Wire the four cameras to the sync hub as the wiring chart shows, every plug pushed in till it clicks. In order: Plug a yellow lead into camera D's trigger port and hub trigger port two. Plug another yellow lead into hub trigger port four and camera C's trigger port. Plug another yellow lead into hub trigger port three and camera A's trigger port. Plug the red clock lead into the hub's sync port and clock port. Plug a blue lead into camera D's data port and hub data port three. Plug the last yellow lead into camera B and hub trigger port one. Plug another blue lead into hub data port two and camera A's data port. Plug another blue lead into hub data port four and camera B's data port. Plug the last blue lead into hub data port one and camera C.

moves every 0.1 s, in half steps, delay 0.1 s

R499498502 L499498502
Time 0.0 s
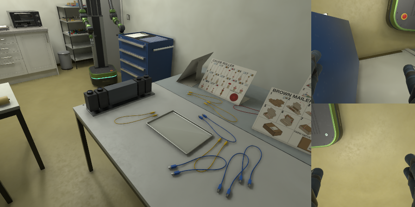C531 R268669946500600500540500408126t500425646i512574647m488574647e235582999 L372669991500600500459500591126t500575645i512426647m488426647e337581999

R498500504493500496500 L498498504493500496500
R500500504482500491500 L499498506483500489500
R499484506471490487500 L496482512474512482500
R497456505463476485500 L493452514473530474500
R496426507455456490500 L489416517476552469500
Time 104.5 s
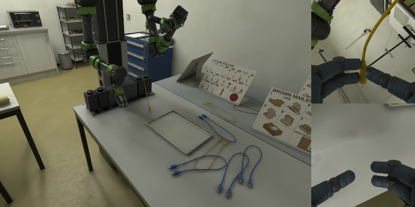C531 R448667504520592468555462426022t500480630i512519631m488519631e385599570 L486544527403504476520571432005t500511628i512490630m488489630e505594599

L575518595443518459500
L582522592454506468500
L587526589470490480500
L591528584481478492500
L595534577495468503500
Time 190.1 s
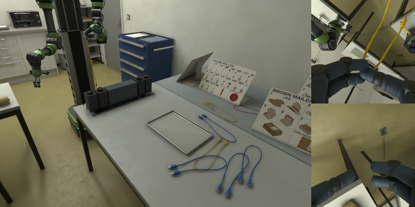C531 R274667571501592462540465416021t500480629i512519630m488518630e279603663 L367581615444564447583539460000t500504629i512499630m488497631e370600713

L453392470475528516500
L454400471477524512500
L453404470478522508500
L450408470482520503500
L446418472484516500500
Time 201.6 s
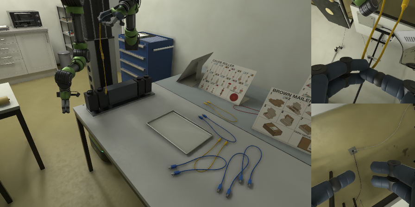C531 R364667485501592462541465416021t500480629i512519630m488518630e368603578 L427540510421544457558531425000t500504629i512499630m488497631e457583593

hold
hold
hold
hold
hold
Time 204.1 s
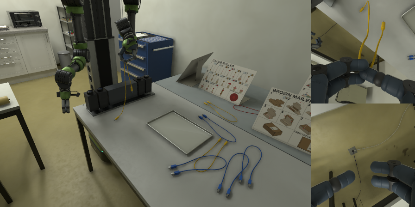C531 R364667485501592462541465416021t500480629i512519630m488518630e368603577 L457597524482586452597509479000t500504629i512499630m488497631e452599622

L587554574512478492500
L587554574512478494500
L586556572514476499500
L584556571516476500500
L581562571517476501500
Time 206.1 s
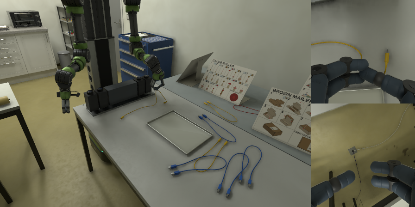C531 R364667485501592462541465416021t500480629i512519630m488518630e368603577 L504662559492600497590508543000t500504629i512499630m488497631e461602634

L454582424484496495500
L462588430484496495500
L467584439485496496500
L472576449488496498500
L478562461494496501500
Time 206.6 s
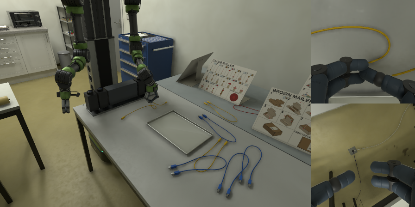C531 R364667485501592462541465416021t500480629i512519630m488518630e368603577 L495681543496599487589509545000t500504629i512499630m488497631e461599623

L484546472502496501500
L491526485t500497496i500501498m500503496
L497510495t500508499i500491500m500493499
Lt500515501i500487500m500486500
Lt500513501
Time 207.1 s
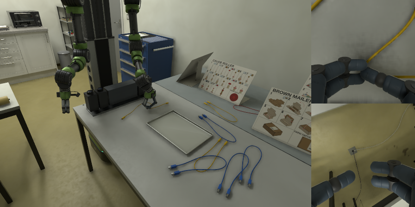C531 R364667485501592462541465416021t500480629i512519630m488518630e368603577 L492689538496599488588509547000t500507628i512495630m488494630e462595613

Lt500510501i500489501m500489500
Lm500495500
hold
hold
hold
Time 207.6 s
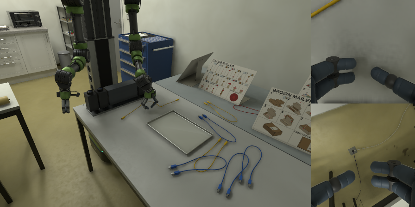C531 R364667485501592462541465416021t500480629i512519630m488518630e368603577 L492689538496599488588509547021t500520629i512482631m488482631e462595613

hold
hold
L499496502
L499476502
L499454502
L500438503
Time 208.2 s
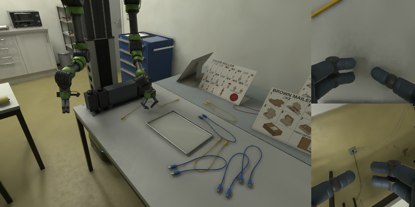C531 R364667485501592462541465416021t500480629i512519630m488518630e368603577 L492688538496599488588509547021t500520629i512481631m488482631e462595613

L500434503
L500434503
L500438503
L500456503
hold
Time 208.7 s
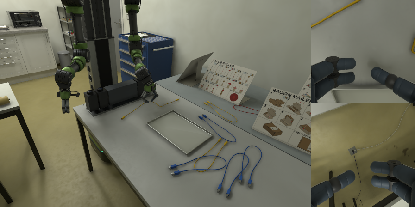C531 R364667485501592462541465416021t500480629i512519630m488518630e368603577 L492674538496599487588509547021t500520629i512481631m488482631e461597619

hold
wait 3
L500500500
hold
hold
hold
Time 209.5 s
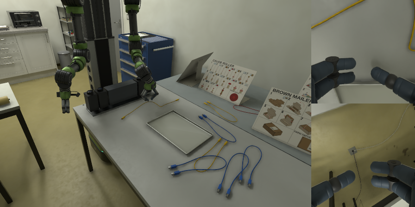C531 R364667485501592462541465416021t500480629i512519630m488518630e368603577 L492672538496599488588509547021t500520629i512481631m488482631e461597619

B500501499
B504505489
B510512473
B514517460
B514518459
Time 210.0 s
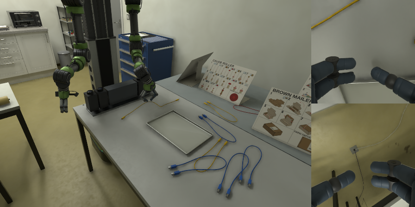C531 R360667487499592462536465414021t500480629i512519630m488518630e369603579 L490671533496599488590509542021t500520629i512481631m488482631e463597617

B510513471
hold
hold
hold
hold
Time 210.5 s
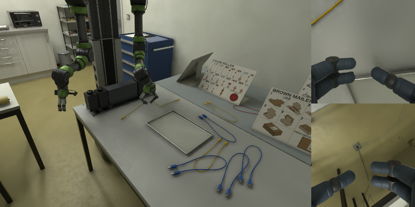C531 R356667490496592462531465412021t500480629i512519630m488518630e372603582 L490672527495599488593509536021t500520629i512481631m488482631e468597612

hold
hold
L504500500
hold
hold
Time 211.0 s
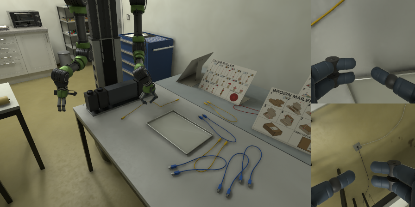C531 R356667490496593462531465411021t500480629i512519630m488518630e371603581 L490672527495599488593509536021t500520629i512481631m488482631e468597612

hold
hold
hold
R497482501500498500500 L506488509500490500500
R494462501500494500500 L515478517500478500500
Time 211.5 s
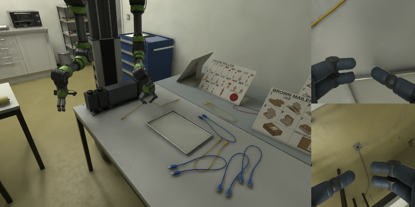C531 R356667490496593462531465411021t500480629i512519630m488518630e371603581 L489672527495599488593509536021t500520629i512481631m488482631e468597611

R501434503493488503500 L541474540500458500500
R516416508485480505500 L566478563499440502500
R552408519480472506500 L594488588501422503500
R586412528478468505500 L609494600499410502500
R619438537482466503500 L617498610494404501500
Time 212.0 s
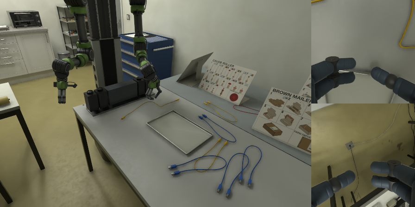C531 R360651491499589454543459420021t500480629i512519630m488518630e372603587 L502667538499599486571510570021t500520629i512481631m488482631e471599616

R636464539487468499500 L619498611491402499500
R642484540492470495500 L618500613485404498500
R645494540494472491500 L616502612480404494500
R647500541496472488500 L613508609480404494500
R647502541496474488500 L609516605483404497500
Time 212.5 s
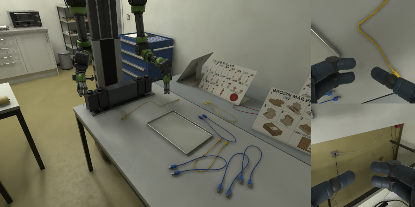C531 R390645499512584448559452435021t500480629i512519630m488518630e368603598 L529668562512597479505520598021t500520629i512481631m488482631e475601628

R647502541499476487500 L595534589493408503500
R648502539500476488500 L577550570501418510500
R648504539501476487500 L552562545511436516500
R648510539505476489500 L533564526517456518500
R641530539510478492500 L516556512516478515500
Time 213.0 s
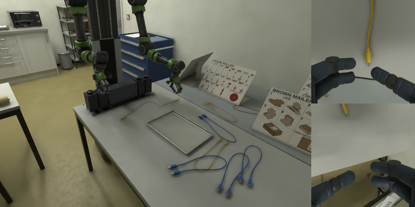C531 R423645508528582450566446447021t500480629i512519630m488518630e366603593 L547678579518598488446520582021t500520629i512481631m488482631e483600628

R628554534517480499500 L505544508511490509500
R595590525523482512500 L500528504504498505500
R561616515528484523500
R529626507530484531500
R512620500531486534500
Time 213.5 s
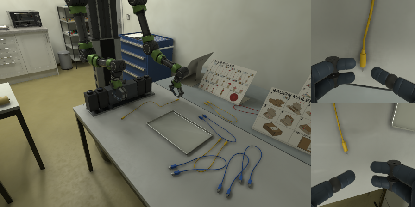C531 R446662513527590467576459450021t500480629i512519630m488518630e377603581 L549685580512599495439511579021t500520629i512481631m488482631e491597622

R504602498529492533500
R501582498527498529500
R500560500518502521500
R499544502510502514500
R498526503506502506500
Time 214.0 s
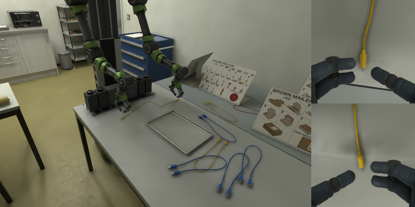C531 R447683513508599486584486448021t500480629i512519630m488518630e394599566 L549685580512599495440511579021t500520629i512481631m488482631e491597622

hold
R497502501
hold
hold
hold
hold
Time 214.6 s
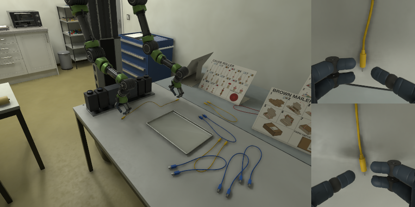C531 R447685514506599488584489447021t500480629i512519630m488518630e397597564 L549685580512599495440511579021t500520629i512481631m488482631e491597622

R497498501 L497498501
L496498500
hold
R497500501
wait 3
R498510499500496500500 L499510497500496500500
R498524496500490500500 L500524493500494500500
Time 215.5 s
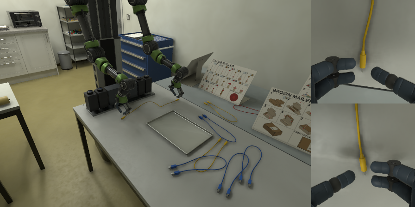C531 R446685513506599488584489447021t500480629i512519630m488518630e397597564 L548685580512599495440511579021t500520629i512481631m488482631e491597622

R499538494500490500500 L502536494500492500500
R502544497500492500500 L503542495
R501540498 L503538499
R502530501 L502528501
R499516502 L499516502
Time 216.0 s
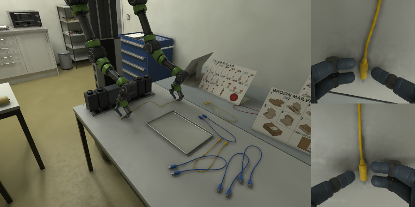C531 R447693513506599489587489452021t500480629i512519630m488518630e401595560 L549693579512599496436511576021t500520629i512481631m488482631e496594617

hold
Lt500501501
Lt500502502
Rt500498502
Rt500502502i500496500m500496501 Lt500498502i500504500m500504500
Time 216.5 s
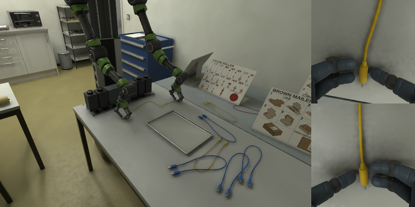C531 R447695513506599489587489452020t500481628i512519630m488518630e402594559 L549695579512599496436511576020t500519628i512481631m488482631e498593616

Rt500503501i500495500 Lt500497502i500505500m500505500
R499504502t500504501m500495500 Lt500497501i500505500m500505500
Rt500504501i500495500m500495500 Lt500496501i500505500m500505500
Rt500503501i500495500m500495500 Lt500496501i500505500m500505500
Rt500503501i500495500m500495500 Li500505500m500505500
